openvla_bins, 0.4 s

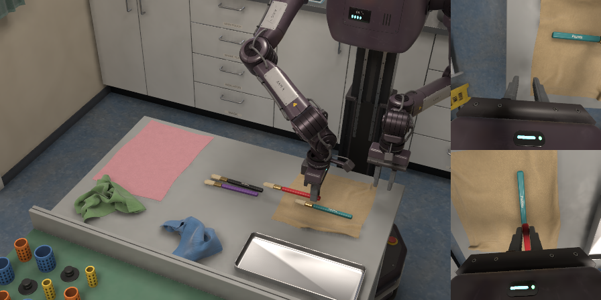R 264 132 1718, 2 78 62, -39 58 -72, 15. L 466 101 1730, -3 84 54, -91 -25 34, 30. Base. Camera 2069, -1 -78 -62

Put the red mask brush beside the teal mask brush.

193 140 120 127 131 132 24 128 128 128 128 128 128 69 128 128 128
